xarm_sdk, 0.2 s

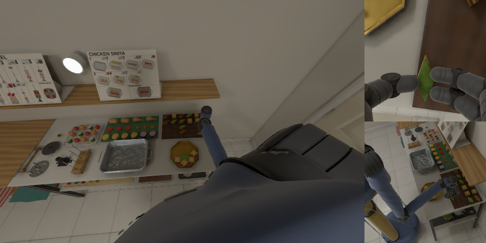R 548 -465 70, 0 0 -100, 94 -34 0, 15, tips 0 -21 159, 15 16 160, -15 18 160. Base. Head -29 52. Camera 120 -43 949, 54 -30 -79, -48 -88 0
arm.set_servo_cartesian([547.7, -465.2, 70.1, 179.9, -0.2, 70.2])
arm.set_gripper_position(86)
arm.move_thumb(0.0, -20.8, 159.1)
arm.move_index(15.2, 16.3, 159.6)
arm.move_middle(-15.2, 17.9, 160.3)
base.move(0.0, 0.0, 0.0)
head.move(-28.7, 51.5)

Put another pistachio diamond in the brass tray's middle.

arm.set_servo_cartesian([531.2, -437.2, 69.6, 180.0, -0.2, 66.2])
arm.set_gripper_position(3)
arm.move_thumb(0.0, -15.7, 156.7)
arm.move_index(15.2, 12.6, 157.8)
arm.move_middle(-15.2, 13.2, 158.3)
head.move(-28.6, 51.6)
